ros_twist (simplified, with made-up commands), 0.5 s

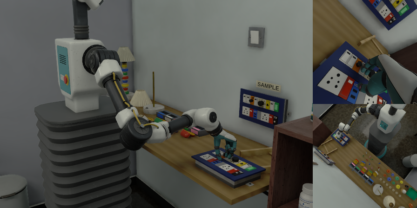R 426 -448 65, 0 -8 -100, 100 -2 0, 29, tips 15 25 125, 23 69 125, 7 69 126, -10 40 66, -22 40 59. Base. Camera -551 -1439 682, 52 81 -27, 84 -54 -1

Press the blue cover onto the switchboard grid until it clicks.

twist: {linear: {x: -0.026, y: -0.032, z: 0.008}, angular: {x: 0.10, y: 0.17, z: 0.00}}
gripper: {position: 0.029}
thumb: {thumb_x: 0.000, thumb_y: 0.000, thumb_z: 0.000}
index: {index_x: 0.000, index_y: 0.000, index_z: 0.000}
middle: {middle_x: 0.000, middle_y: 0.000, middle_z: 0.000}
ring: {ring_x: 0.000, ring_y: 0.000, ring_z: 0.000}
little: {little_x: 0.000, little_y: 0.000, little_z: 0.000}
cmd_vel: {linear: {x: 0.000, y: 0.000}, angular: {z: 0.000}}
